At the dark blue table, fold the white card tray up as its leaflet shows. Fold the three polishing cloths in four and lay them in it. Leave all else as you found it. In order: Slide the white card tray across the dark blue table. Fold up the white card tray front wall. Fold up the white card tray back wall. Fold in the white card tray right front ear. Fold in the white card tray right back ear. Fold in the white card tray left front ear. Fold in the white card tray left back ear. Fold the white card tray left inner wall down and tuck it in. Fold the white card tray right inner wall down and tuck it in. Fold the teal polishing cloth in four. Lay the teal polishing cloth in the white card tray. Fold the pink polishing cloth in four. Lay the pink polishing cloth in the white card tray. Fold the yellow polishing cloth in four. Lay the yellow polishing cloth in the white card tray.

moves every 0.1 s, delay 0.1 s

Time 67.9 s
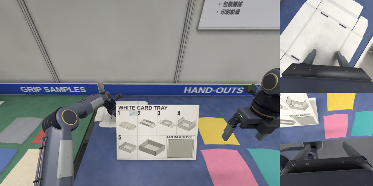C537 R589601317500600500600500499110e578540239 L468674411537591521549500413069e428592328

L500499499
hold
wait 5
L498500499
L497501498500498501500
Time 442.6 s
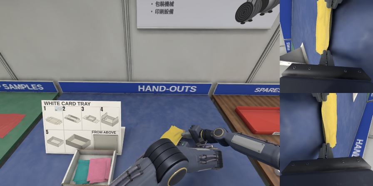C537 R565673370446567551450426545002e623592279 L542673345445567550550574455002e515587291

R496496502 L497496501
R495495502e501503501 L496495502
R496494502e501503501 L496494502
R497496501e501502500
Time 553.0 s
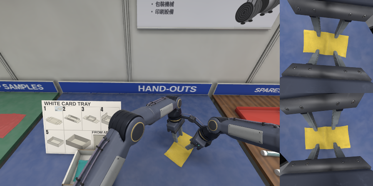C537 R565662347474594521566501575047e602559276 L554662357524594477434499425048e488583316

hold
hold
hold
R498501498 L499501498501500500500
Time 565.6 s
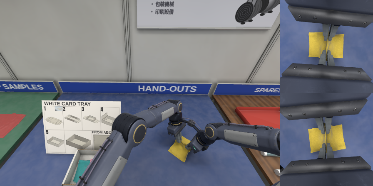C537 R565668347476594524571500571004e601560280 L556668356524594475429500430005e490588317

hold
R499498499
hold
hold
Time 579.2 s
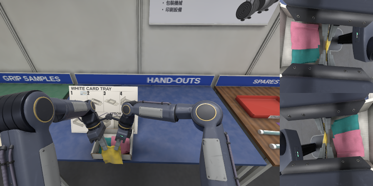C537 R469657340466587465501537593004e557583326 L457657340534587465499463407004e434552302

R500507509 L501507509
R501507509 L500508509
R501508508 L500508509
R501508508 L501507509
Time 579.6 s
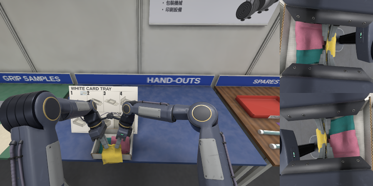C537 R469660344466587465500537593004e555587328 L457660344534587465499463407004e435556306

R500508509501500500500 L500507509501500500500
R500507509502500500500 L500507508502500500500
R500506509502500500500 L500507509502500500500
R501506509503500500500 L501506509503500500500
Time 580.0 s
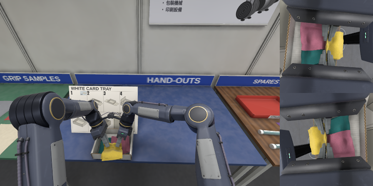C537 R469664348466588466500536593004e554589329 L457664348534588466499464407004e435559309

R501505509503500500500 L501505509503500500500
R500503509503500500500 L500503509503500500500
R500502510504500500500 L500502510504500500500
R500501510504500500500 L500501510504499500500
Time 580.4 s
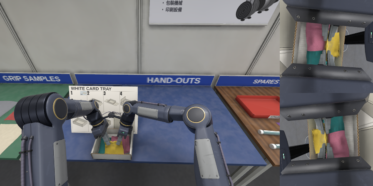C537 R469666353466589470501532595004e552591329 L457666353534589470499468405004e435561311

R501500510504500500500 L501500510504499500500
R501500510504500500500 L501500510505500500500
R500501509504500501500 L500501509505500500500
R500501508505500501500 L500501508504500500500
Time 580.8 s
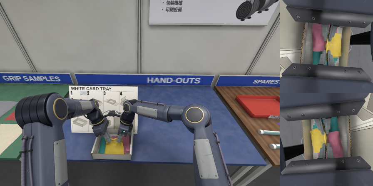C537 R469666357466591475501526596004e551591329 L457667357535591475499474403004e435562312

R501501507504500500500 L500500507504500500500
R501500506504500500500 L501500506504500501500
R500501505503500500500 L500501506503500501500
R501501505503500500500 L500502505502500500500
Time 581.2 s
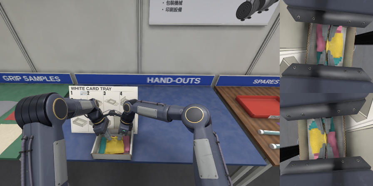C537 R469667361466592481500521598004e551590329 L457667361534592481499480402004e435562312

R500502505 L500502504502500500500
R500501503502500500500 L501501503502500500500
R501501502 L501501502502500500500
R501501502 L500501502
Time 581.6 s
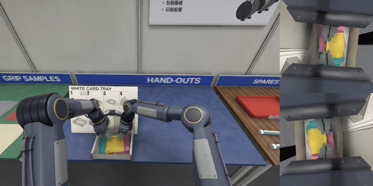C537 R469668363466593483500518598004e551590329 L457668363534592483499482402004e435563313

R501501501501500500500
hold
hold
hold
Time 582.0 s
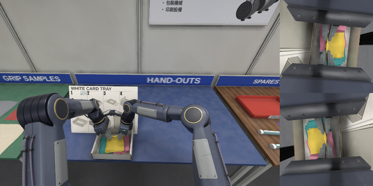C537 R469669363466593484500517599004e550591329 L457668363534592483499483402004e435563313

hold
R501499500499500500517 L501500500500500500516
R501499501 L502500501e505502503
R501500502 L502500502
R501500502 L501499502
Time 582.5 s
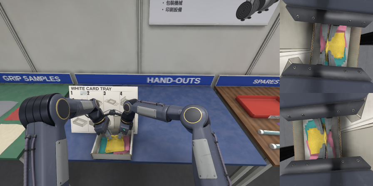C537 R469669364466593483501518598011e550591330 L457669364534592483499483402016e435563313

hold
L500499500
R500498499 L500498500
R500496500 L500497501
R500495501501500500500 L501496501501500500500
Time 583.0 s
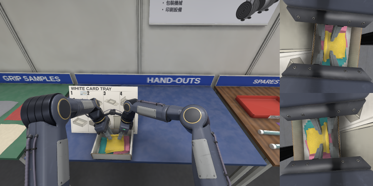C537 R469669364466593483500518598021e550591330 L457669365534592483499482402020e436564314

R501496501 L501496501
R501496501 L501495501
R500495502 L500495501501500500500
R500494501501500500500 L500495501
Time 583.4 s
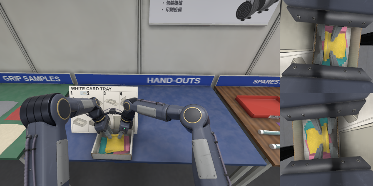C537 R469667365466593484500517599021e550591329 L457667365534593484499483401020e436563313

R500495501 L500495501501500500500
R501495502501500500500 L501494502
R501494502501500501500 L501494502501500501500
R500493502 L501494501
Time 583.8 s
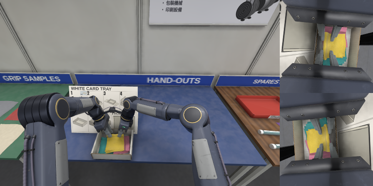C537 R469665366466593485500516599021e550590329 L457665367534593485499485401020e436563313

R500493501502500500500 L501494501501500500500
R500493501 L500493501502500500500
R501493500502500500503 L500492501502500500503
R501492500 L501492500502500500500
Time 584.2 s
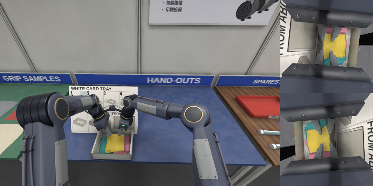C537 R469662367466593487500514599021e550588329 L457663367534593487499486401020e436561312

R501491499502500500506 L501492499502500500506
R500491498503500500500 L501491498502500500500
R500490498503500500503e503496498 L500489498503500500504
R501489499503500500500 L500489498503500500500
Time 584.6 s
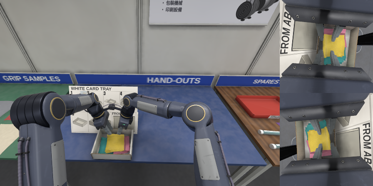C537 R469659367466593490500511599027e550585327 L457659367534594490499489401026e435559309

R502489498503500500504 L500489498503500500503
R502489496503500500500 L500489497503500500500
R502489495502500500503 L499489495503500500504
R504490493502500499500 L497490493502500501500
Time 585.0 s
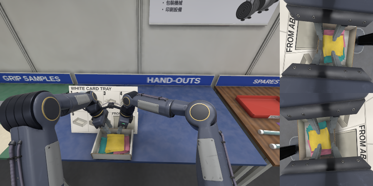C537 R470655367466594494500506600034e552582326 L457655367534594494499494400033e434555305

R506490492502500499504 L495490492501500501504
R507490491 L494490490501500501500
R507490490501500499505 L493490490501500501504
R508489489 L493489489501500501500
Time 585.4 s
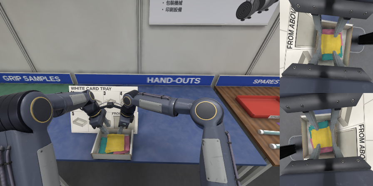C537 R472651364467594496501504600041e555578323 L455651364533594496500496400041e433552300

R508489488501500498504 L493489489501500502504
R508490488501500498500 L493489488502500502500
R508489488501500499504 L493489488502500501504
R508488488501500499500 L493489488501501501500
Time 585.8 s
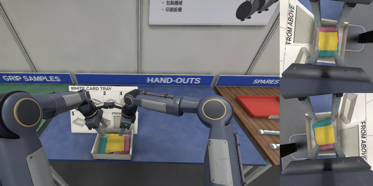C537 R475646359469595498501502600050e558572320 L451646360531595498500498400049e431548294

R509489488501500499504 L492489488501501502504
R510491489501500498500 L491490488
R511492489501500498503 L491492488500500502503
R511493488 L489493488
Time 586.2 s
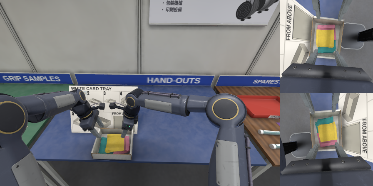C537 R478642355471596500501501600058e561567316 L448642355529596500499500400057e429545288

R513493488500500498503 L488493488500500502503
R513493488 L487494488500500502500
R513494488500500498503 L488494488500500502503
R514494488500500498500 L488494488500500502500
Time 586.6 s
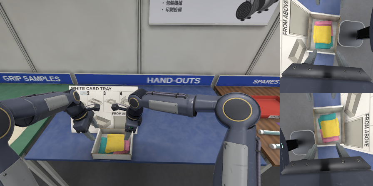C537 R483639350473596500501500600064e565563312 L443639350526596500499500400063e428543283

R513494487500500498503 L488493488500500502503
R513494487500500498500 L488493488500500502500
R514493487500500497503 L487494487500500502503
R513493488e509495492 L488494487500500503500
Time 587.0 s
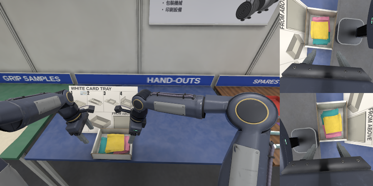C537 R489637345476597500501500600070e568559307 L437637346524597500499500400069e426541277

R512494489499500498500 L489494489
R511495490 L490494490500500502500
R511496490500500498504 L490496490500500502504
R510495491 L491495490
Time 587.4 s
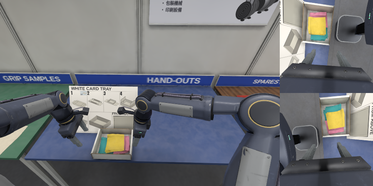C537 R494635341479598500501501600073e572557303 L432635341521598500499500400072e424540272

R508496491500499499500 L492495492500500501500
R508496492500499499500 L493496493
R507497493500500499503 L494497493500500501503
R506497495500500499500 L495497494500500502500
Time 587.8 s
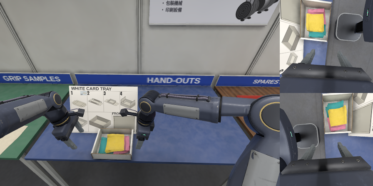C537 R498633337481598500500500600077e574554299 L428633338519598500499500400076e423539268

R506497495500500499500 L496497494
R505497495500500499500 L497497495
R504498496 L497497496
hold
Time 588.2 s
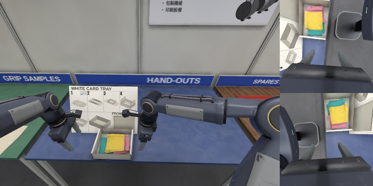C537 R500632335482598500501500600080e575553297 L426632336518598500499500400079e422539266

R501499499
L500500499
hold
hold
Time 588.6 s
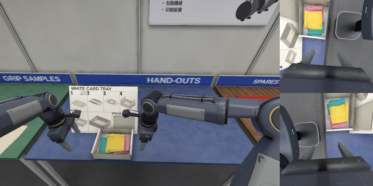C537 R500632335482598500501500600080e576553296 L425632335518598500499500400079e422539265

hold
hold
hold
hold
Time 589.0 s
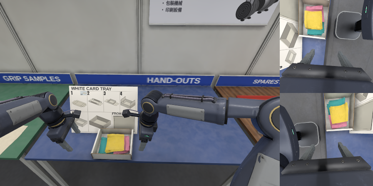C537 R500632335482598500501500600080e576553296 L425632335518598500499500400079e422539265

done
